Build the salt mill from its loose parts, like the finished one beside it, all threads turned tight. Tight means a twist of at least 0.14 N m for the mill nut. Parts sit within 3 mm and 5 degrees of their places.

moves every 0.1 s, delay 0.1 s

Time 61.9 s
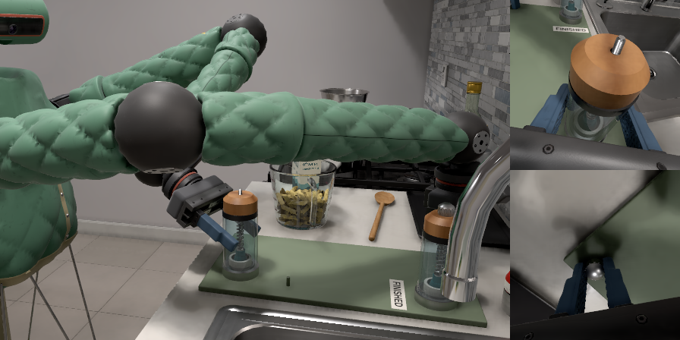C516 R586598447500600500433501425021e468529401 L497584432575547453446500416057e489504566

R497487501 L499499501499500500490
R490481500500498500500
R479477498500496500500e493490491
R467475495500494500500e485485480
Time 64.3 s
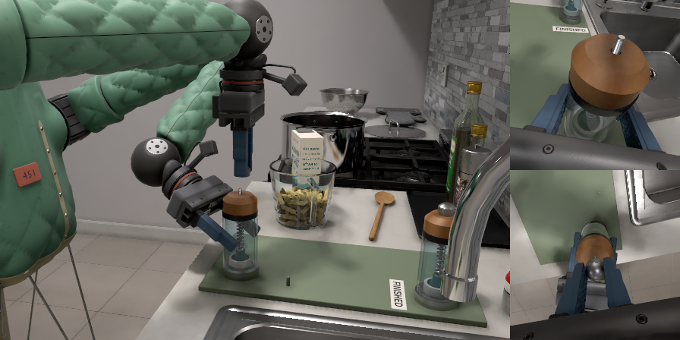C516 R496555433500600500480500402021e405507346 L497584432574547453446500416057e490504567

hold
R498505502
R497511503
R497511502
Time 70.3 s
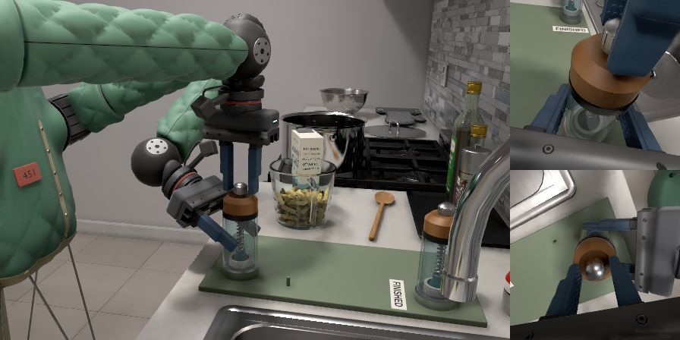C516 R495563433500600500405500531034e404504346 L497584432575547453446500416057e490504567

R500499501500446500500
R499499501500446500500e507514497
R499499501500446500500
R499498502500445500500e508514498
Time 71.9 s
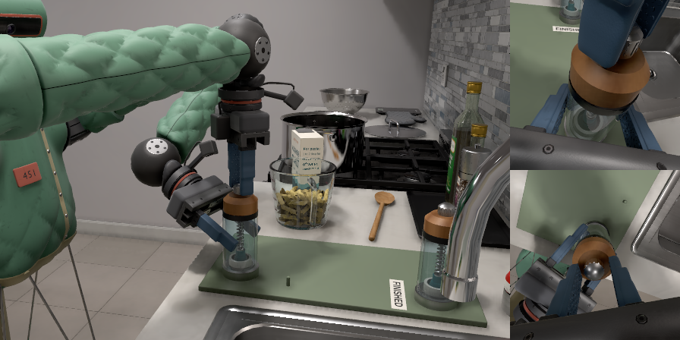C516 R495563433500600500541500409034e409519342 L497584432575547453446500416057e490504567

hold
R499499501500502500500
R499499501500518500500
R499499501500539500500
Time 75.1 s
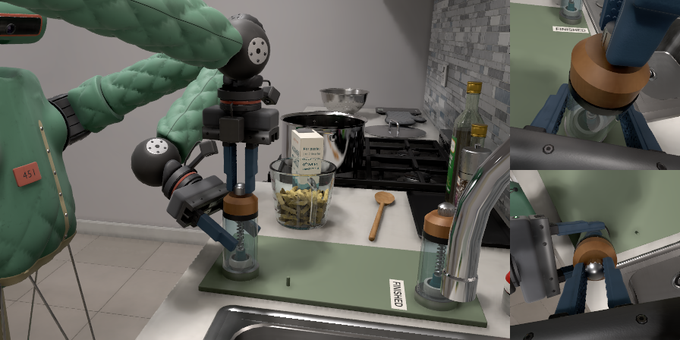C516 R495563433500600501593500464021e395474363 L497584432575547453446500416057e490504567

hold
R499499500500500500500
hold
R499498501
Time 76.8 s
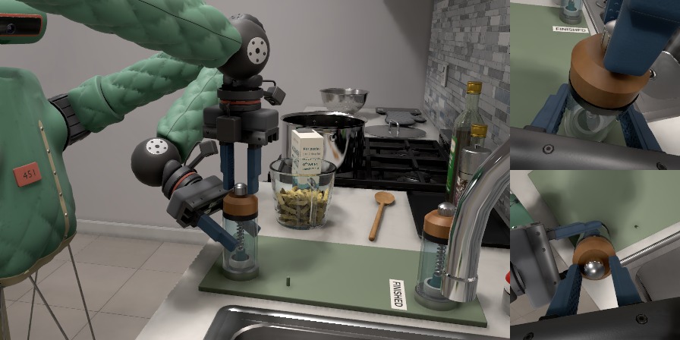C516 R495563433500600501588500452034e394472365 L497584432575547453446500416057e490504567

R499499502499467500500
R499499501500451500500
R499499500500447500500e512526484
R499499501500446500500
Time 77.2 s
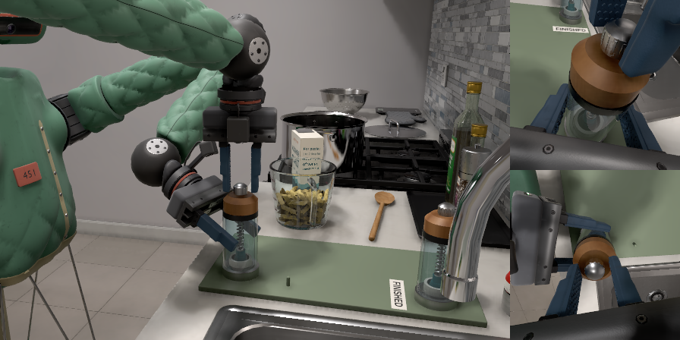C516 R495563433500600500600500493034e396478360 L497584432575547453446500416057e490504567

R499498502500446500500e513524488
R499499501500445500500
R499499501500445500500e512522490
R499499501500445500500
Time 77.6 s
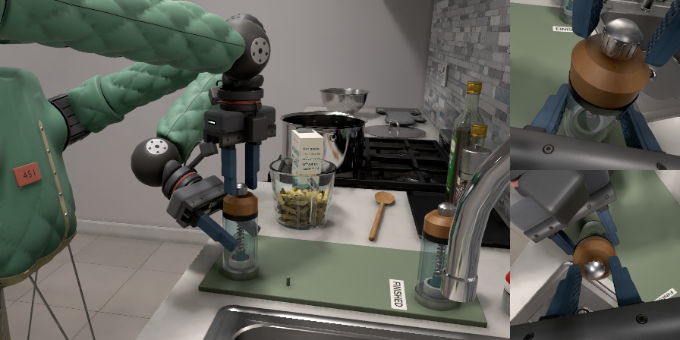C516 R495563433500600500566500576034e399488354 L497584432575547453446500416057e490504567

R499498502500445500500e510520492
R499499502500445500500
R499498502500446500500e510519494
R499499501500445500500
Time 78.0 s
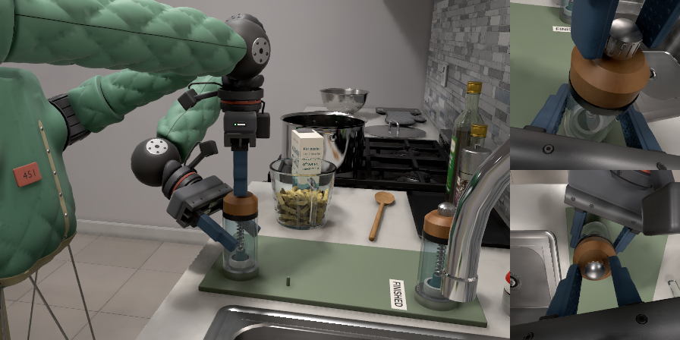C516 R495563433500600500488500599034e401496350 L497584432575547453446500416057e490504567

R499499501500446500500e509517495
R499499501500445500500
R499498502500446500500e509516496
R499499501500446501500
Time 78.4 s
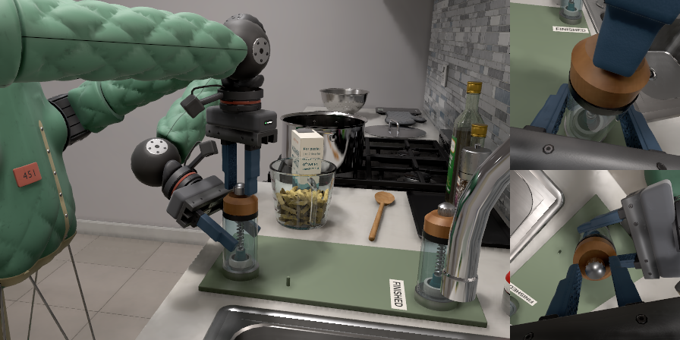C516 R495563433500600500425500566034e403503347 L497584432575547453446500416057e490504567

R500498501500445500500e509515497
R500499501500446500500
R499498502500445500500e508515497
R498499501500446500500
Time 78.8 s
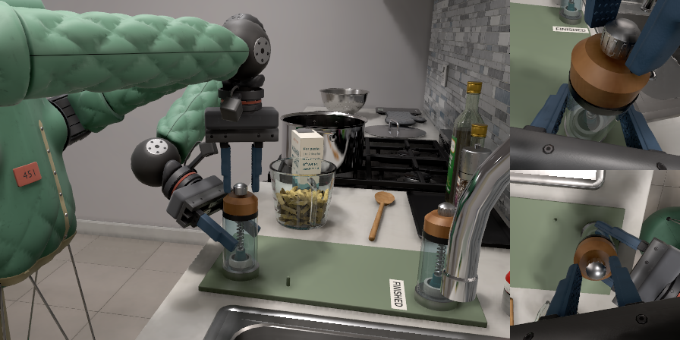C516 R495563433500600500400500490034e406509345 L497584432575547453446500416057e490504567

R499498501500445500500e507514498
R499498501500446501500
R499498502500446501500e508513499
R500499502500446500500
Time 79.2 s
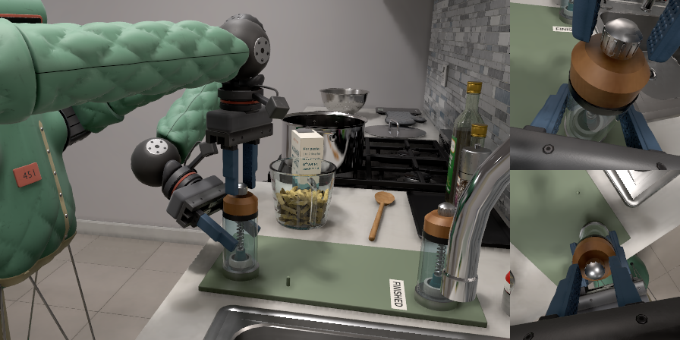C516 R495563433500600500449500414034e407514344 L497584432575547453446500416057e490504567

R499499502500446500500e507513498
R499499501500456500500
R499498501500477500500
hold
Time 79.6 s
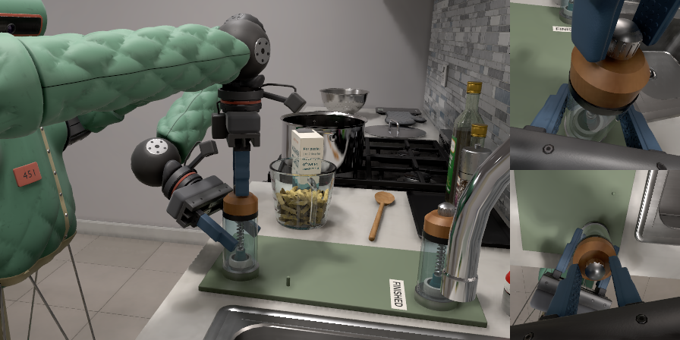C516 R495563433500600500516500401034e409519343 L497584432575547453446500416057e490504567

hold
R499499501500500500475
hold
hold
hold
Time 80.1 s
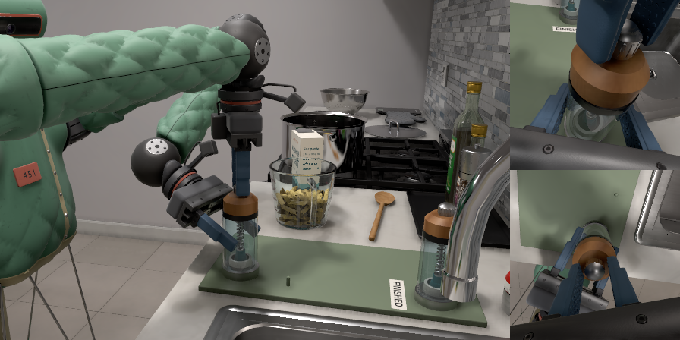C516 R495563433500600500518500402022e409519342 L497584432575547453446500416057e490504567

R499498501500503500500
R499498501500521500500e501496502
R499498501500542500500
R499498501500552500500e500491504
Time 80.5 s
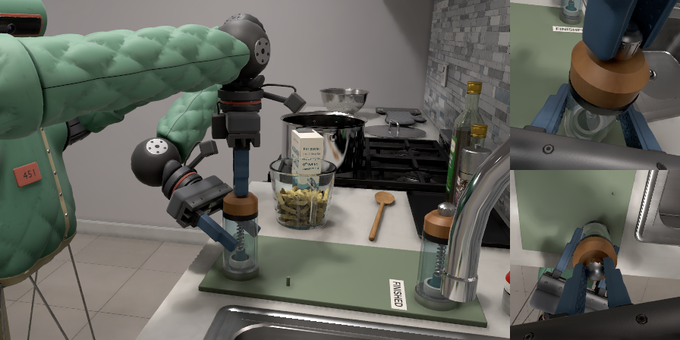C516 R495563433500600500505500400021e409518343 L497584432575547453446500416057e490504567

R499498501500553500500
R499498501500554500500e500491504
R499498501499553500500
R499498502499554500500e500490504
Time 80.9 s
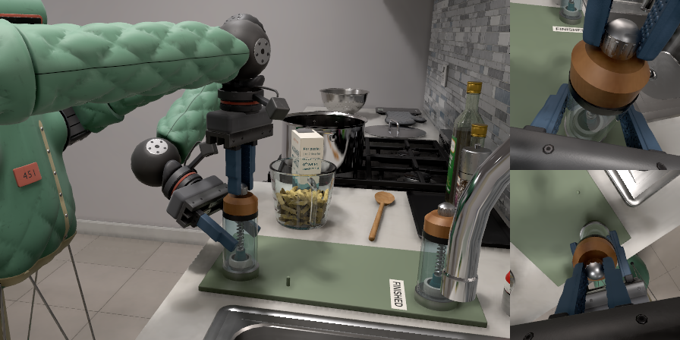C516 R495563433500600500432500426021e407513344 L497584432575547453446500416057e490504567

R499498502499553500500
R499498501499554500500e500489505
R499498501500554500500
R499498501500553500500e500488506
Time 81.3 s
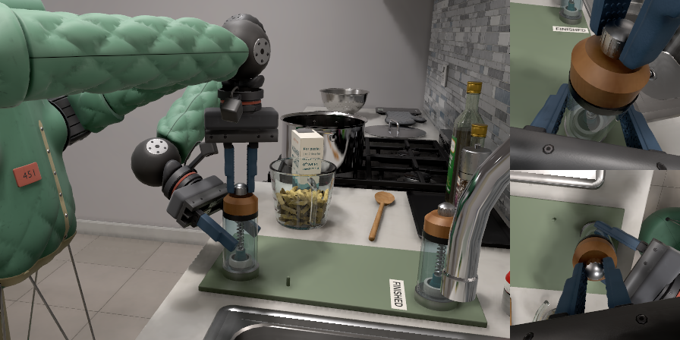C516 R495563433500600500400500499021e405508345 L497584432574547453446500416057e490504567

R500498501500554500500
R500498502499553500500e501488507
R500498502499554500500
R500498501500554500500e500487507
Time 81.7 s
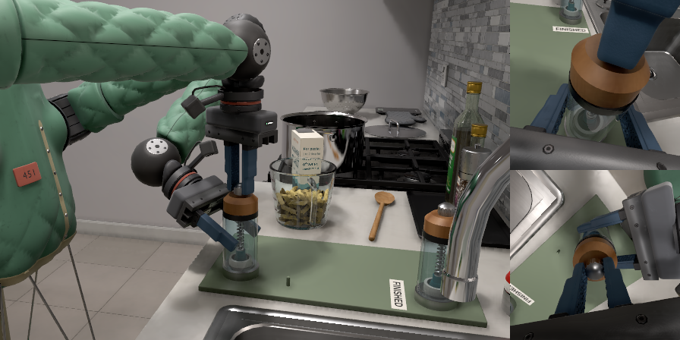C516 R495563433500600500431500572021e403502347 L497584432575547453446500416057e490504567

R499498501500554500500
R499498501499553500500e500486508
R500498501499553500500
R500498501499554500500e500483511
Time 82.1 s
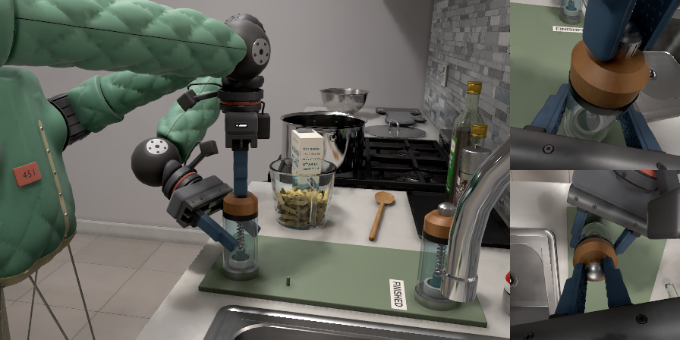C516 R495563433500600500494500600021e401496350 L497584432575547453446500416057e490504567

R500498501499555500500
R499498501499555500500e499482512
R499498501499553500500
R500498501499553500500e500480515
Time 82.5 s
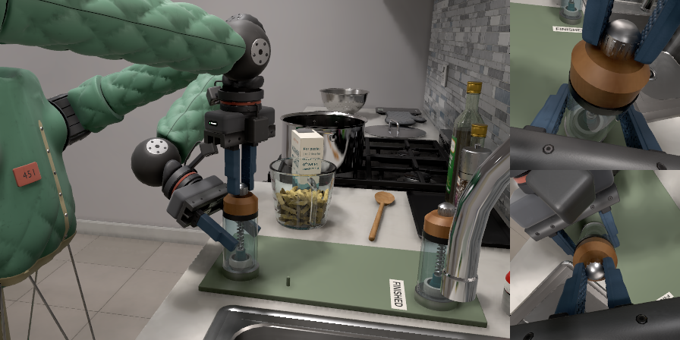C516 R495563433500600501577499564021e399488354 L497584432575547453446500416057e490504567

R500498501499553500500
R499498501499553500500e500479518
R499498501500551500500
R499498501500534500500
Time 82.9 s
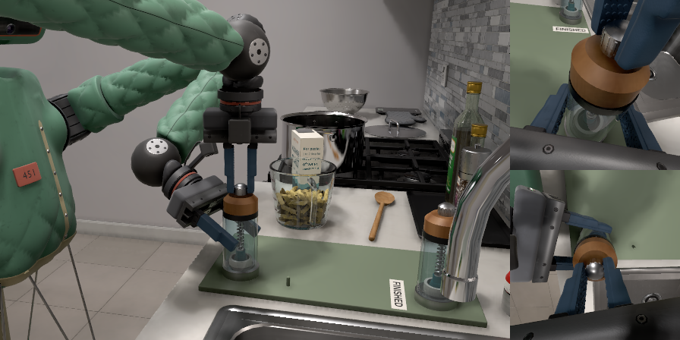C516 R495563433500600500599500489021e396478360 L497584432575547453446500416057e490504567

hold
hold
hold
R499498501499500500513
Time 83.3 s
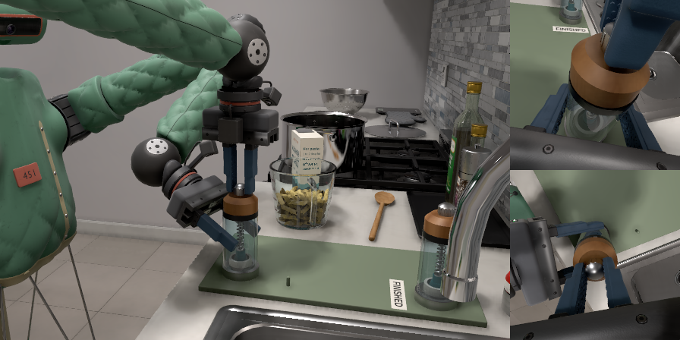C516 R495563433501600501592500460021e395475362 L497584432575547453446500416057e490504567

hold
hold
hold
R499499501500490500500
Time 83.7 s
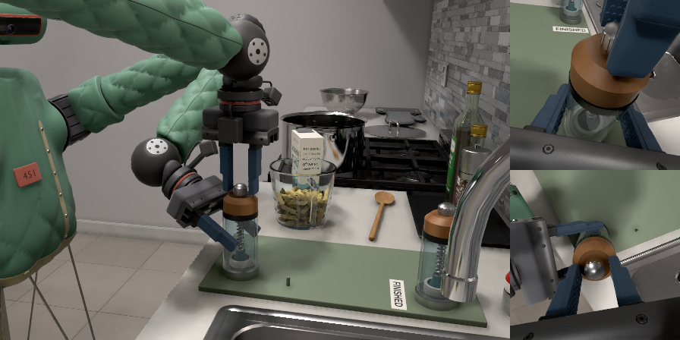C516 R495563433501600500592500460034e395475363 L497584432575547453446500416057e490504567

R499499502500468500500e511516490
R499499501500452500500
R499499501500446500500e513526485
R499499501500446500500
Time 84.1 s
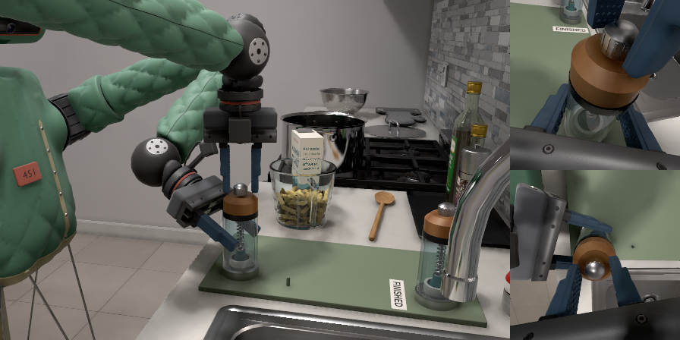C516 R495563433500600500600500502034e396480359 L497584432575547453446500416057e490504567

R499498502500445500500e512524489
R499498501500446500500
R499498501500447500500e511521491
R499499501500447500500
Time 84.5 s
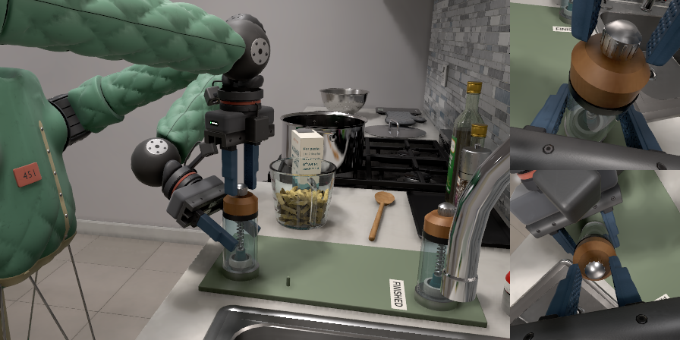C516 R495563433500600500566500575034e399490353 L497584432575547453446500416057e490504567

R499499502500445500500e511520493
R499499501500446500500
R499498501500447500500e510518494
R499498502500445500500
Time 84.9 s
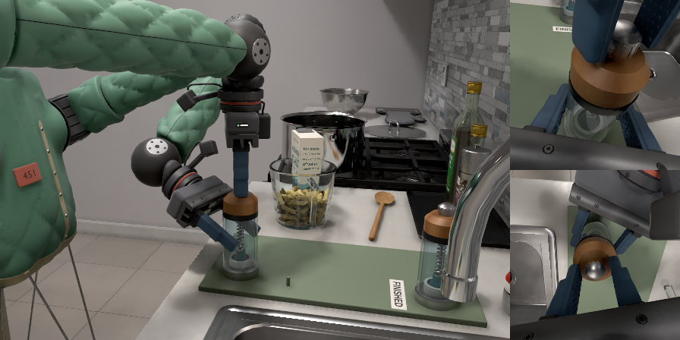C516 R495563433500600500481500598034e402497349 L497584432575547453446500416057e490504567

R499498502500446500500e509516496
R499499501500446500500
R499499501500446500500e509516496
R499499501500446500500
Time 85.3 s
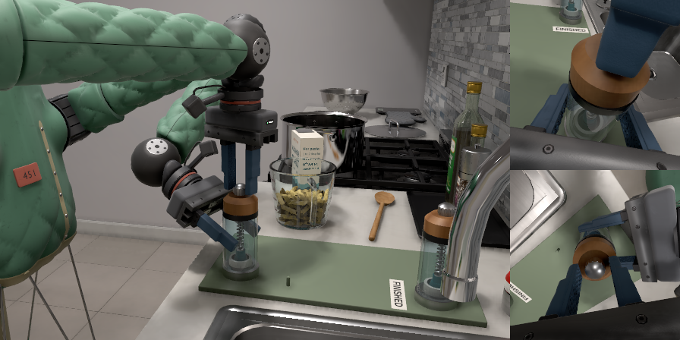C516 R495563433500600500415500553034e404504347 L497584432575547453446500416057e490504567

R499499501500445500500e508515497
R499499501500446500500
R499498502500445500500e508515498
R499498502500446501500
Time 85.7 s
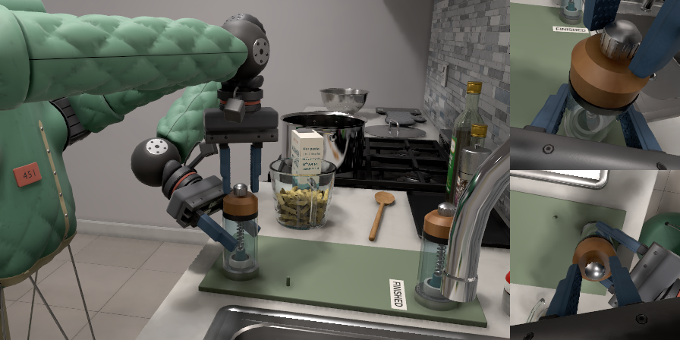C516 R495563433500600500403500474034e406510345 L497584432575547453446500416057e490504567

R500498502500446500500e508513498
R500499501500446500500
R499499501500446500500e507514498
R499499501500445500500
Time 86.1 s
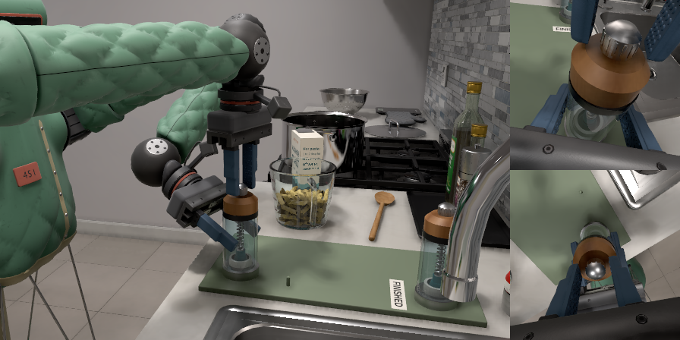C516 R495563433500600500454500411034e408515343 L497584432575547453446500416057e490504567

R499498501500446500500e507513499
R499499501500456500500
R499498502500478500500
hold
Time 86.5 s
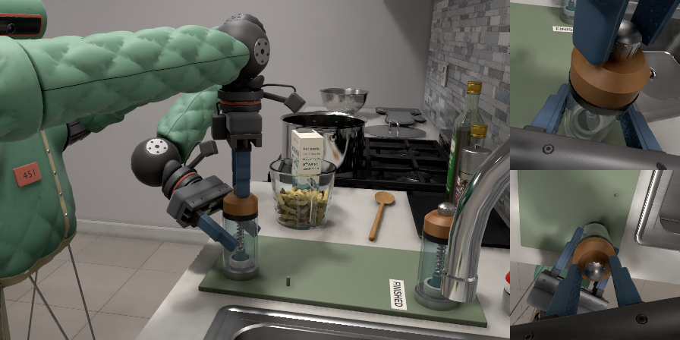C516 R495563433500600500521500402034e409520342 L497584432575547453446500416057e490504567

hold
hold
R499498501500500500480
hold
hold
